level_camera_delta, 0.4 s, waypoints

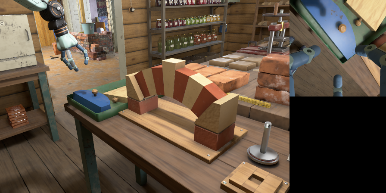R -326 239 1016, 26 96 8, 89 -21 -40, 70, tips 0 -43 146, 37 21 147, -38 22 146. Base. Camera 454, -2 37 93, 100 4 0

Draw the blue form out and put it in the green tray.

R498499498500500500500t500499500i501500500m500500500 B500500500
